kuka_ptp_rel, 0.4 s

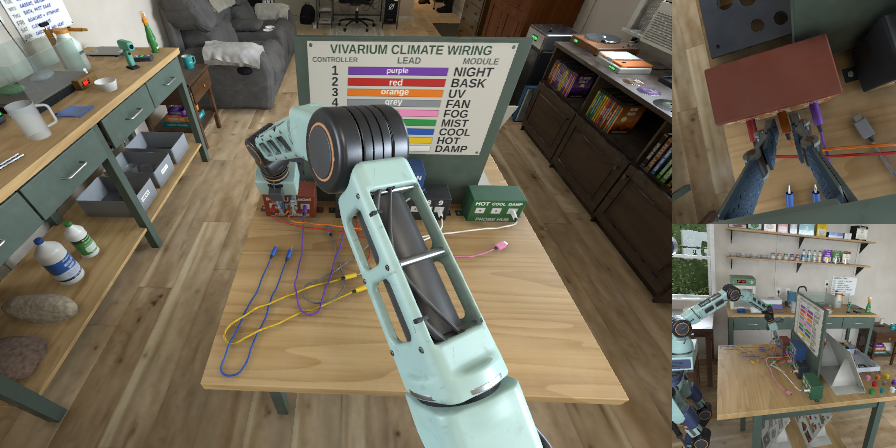R joints -23 56 11 66 -29 42 46, 686 305 63, 37 0 -93, 0 -100 0, 20. Torso joints 379. Base. Camera 2 138 669, 72 3 -70, 4 -100 0

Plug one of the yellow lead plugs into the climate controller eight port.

PTP_REL {A1 -0.09, A2 -2.55, A3 0.09, A4 2.07, A5 0.31, A6 0.49, A7 0.18}
GRIP(18.7)
